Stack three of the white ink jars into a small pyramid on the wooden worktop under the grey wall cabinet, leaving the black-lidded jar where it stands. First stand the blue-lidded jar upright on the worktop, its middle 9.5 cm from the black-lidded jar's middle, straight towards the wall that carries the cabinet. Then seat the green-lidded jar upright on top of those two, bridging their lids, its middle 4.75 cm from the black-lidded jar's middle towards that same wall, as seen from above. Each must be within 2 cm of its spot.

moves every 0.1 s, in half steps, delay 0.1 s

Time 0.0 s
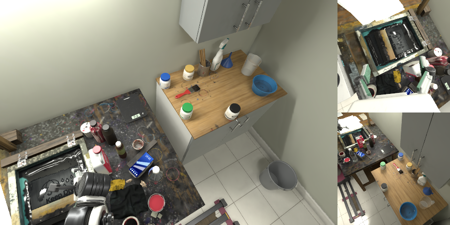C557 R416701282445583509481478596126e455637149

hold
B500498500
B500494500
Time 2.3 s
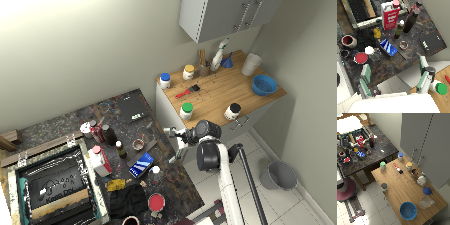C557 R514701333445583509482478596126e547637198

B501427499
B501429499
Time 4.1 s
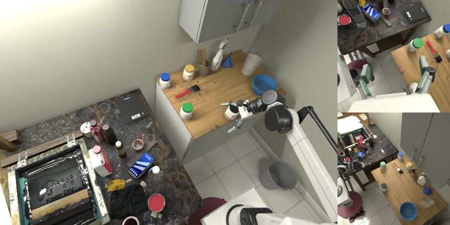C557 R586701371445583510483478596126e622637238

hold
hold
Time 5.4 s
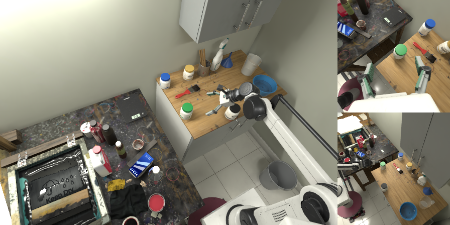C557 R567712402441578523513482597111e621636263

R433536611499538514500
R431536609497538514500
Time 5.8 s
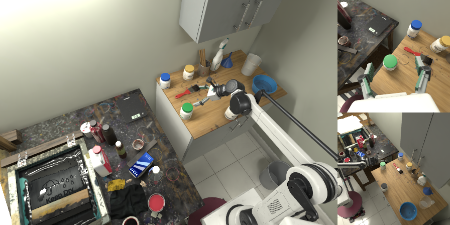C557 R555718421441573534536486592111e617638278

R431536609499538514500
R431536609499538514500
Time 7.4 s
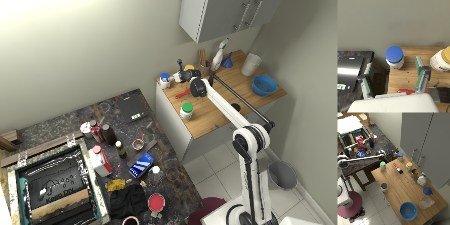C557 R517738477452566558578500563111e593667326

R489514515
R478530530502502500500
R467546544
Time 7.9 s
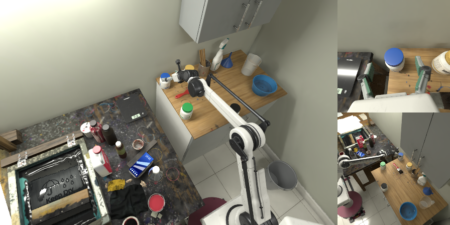C557 R513743482453566559578500563111e589674332

R470542538
R476532530
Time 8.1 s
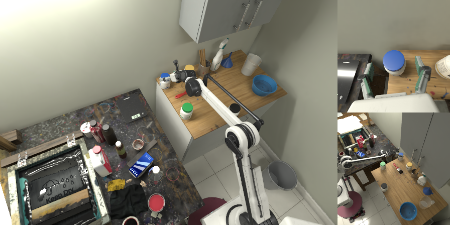C557 R511746485453566559578500562111e588677334

R481524521500500500460
R487516515500500500460
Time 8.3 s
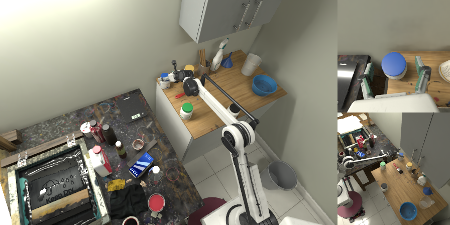C557 R509749488453566559578500562111e587681337

R493508509500500500460
R496504504500500500460
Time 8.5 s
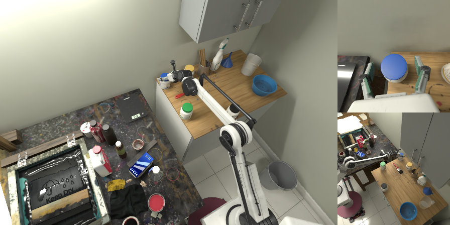C557 R507751489453566559578500562104e586683338

R498502502500500500460
R500500500500500500460
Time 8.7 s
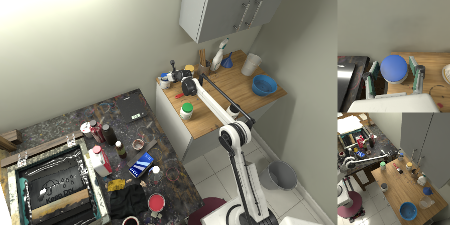C557 R507751490453566559578500562078e586684339

R502498500500500500490
R500484500500500500490
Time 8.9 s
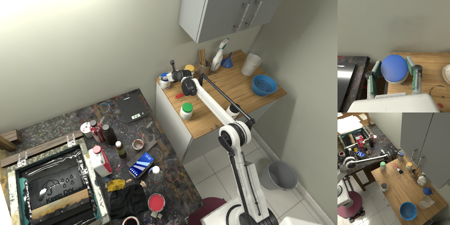C557 R507751490453566559578500562069e585684339

R500466500500500500490
R500448500
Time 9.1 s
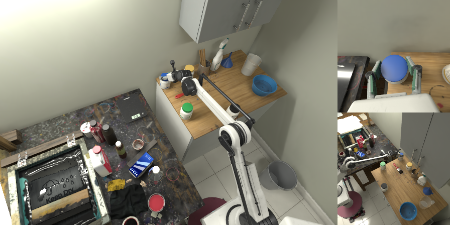C557 R507750490453566559578500562069e586684338

R502438498
R502440498
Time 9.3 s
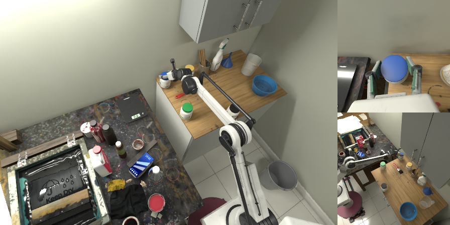C557 R507747490453566559578500562069e586683338

R500448498502500502500
R500466500
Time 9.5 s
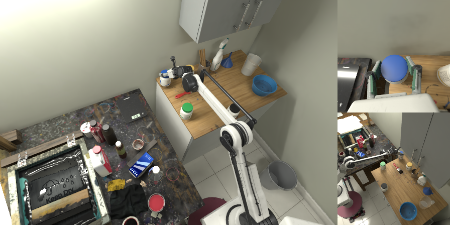C557 R507742490453566559578500562069e586682337

hold
hold
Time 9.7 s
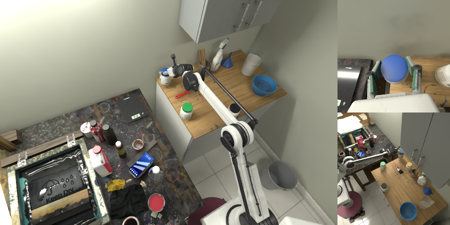C557 R507738490453565559578500562069e587681337

hold
R523500490500502500500
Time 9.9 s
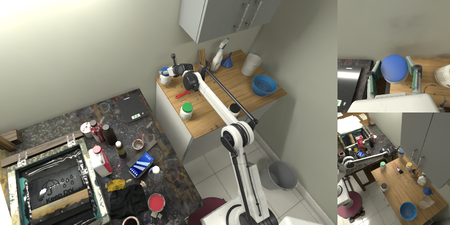C557 R507738490453565559578500562069e587681336

R551500481500504500500
R584498468500508500500
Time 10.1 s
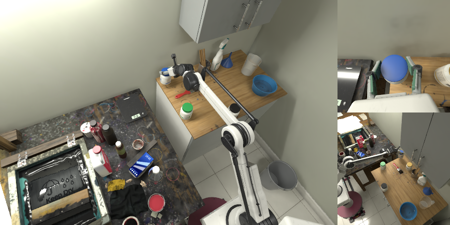C557 R509738490453565560578500562069e587680336

R605496459498510500500
R619498454498514498500
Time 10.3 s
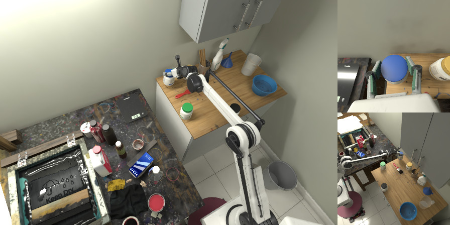C557 R519738486455565561580500559069e592672331

R625498452498516498500
R627498451498516498500
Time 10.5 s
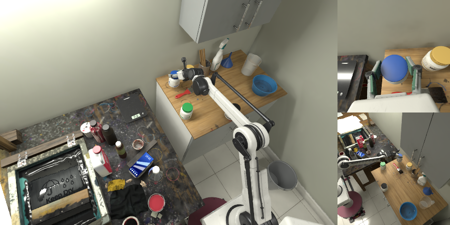C557 R527738483457565563582500557069e594669328

R627498451498516500500
R627498451500518500500
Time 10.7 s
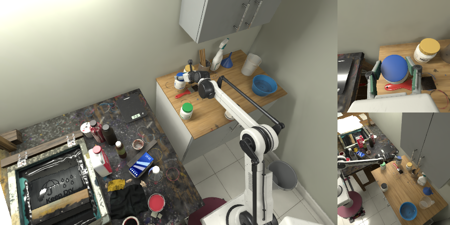C557 R538738478460565564585500553069e599663323

R627498451500518500500
R627498453500518498500
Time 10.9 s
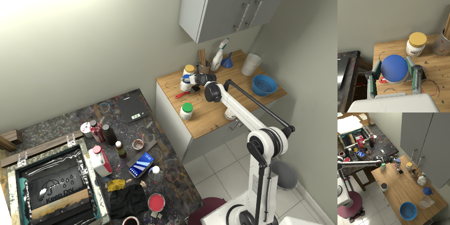C557 R551738473464565567588500547069e605656316

R627498453498518498500
R627498453498518500500
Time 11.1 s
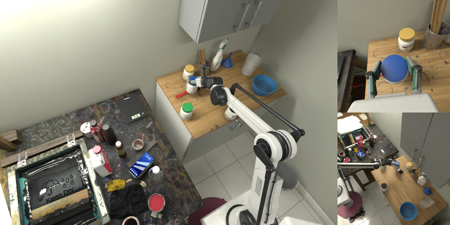C557 R560737470467565568590500544069e607654314

R627498451498518500500
R627498451500518500500
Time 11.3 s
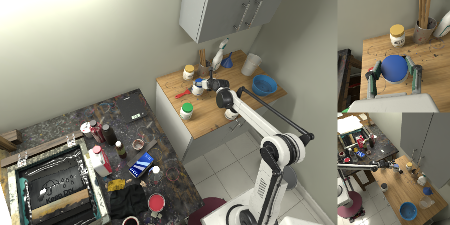C557 R571738466470565570592500539069e611651309

R627500451500516498500
R627502451500516498500
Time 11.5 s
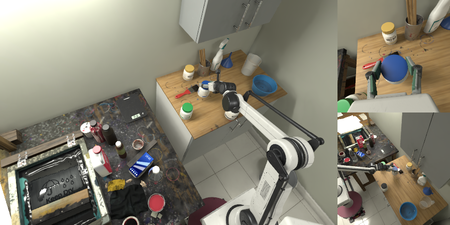C557 R582737462474565571594500534069e614648304

R627504451498514500500
R623508454498512500500
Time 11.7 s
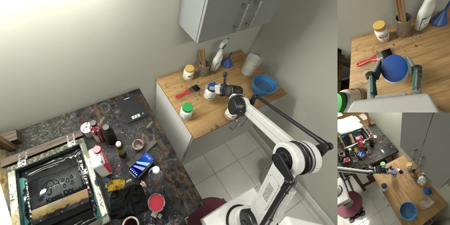C557 R593738458478565572595500530069e617646300

R617516456498510500500
R600528461
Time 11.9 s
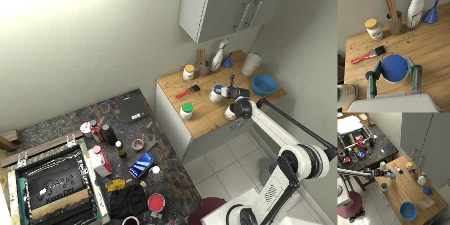C557 R606739453480566573597500526069e621643295

R580540467500504498500
R553550476
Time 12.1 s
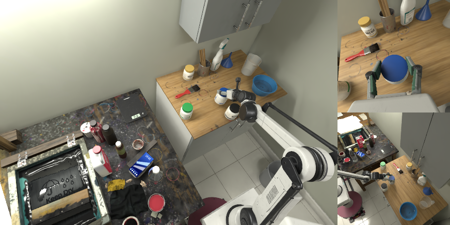C557 R612741450481566573597500525069e622643294

R529552486
R511544491
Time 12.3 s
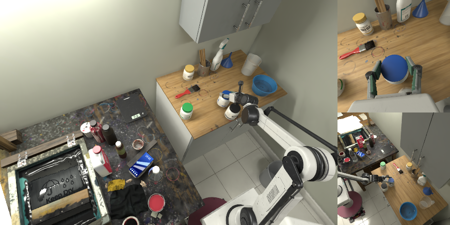C557 R617746448482565573597500524069e623643294

R504532494
R502518494
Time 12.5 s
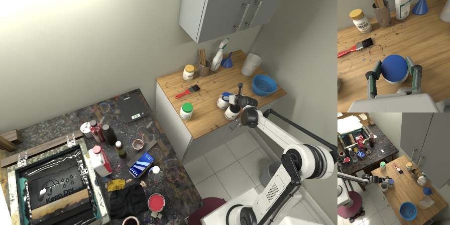C557 R617750448482566573597500524069e624644296

hold
hold
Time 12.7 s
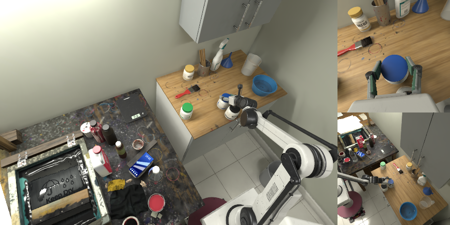C557 R617751447482566573597500524069e624644297

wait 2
R500500500500500500540
R500500500500500500540
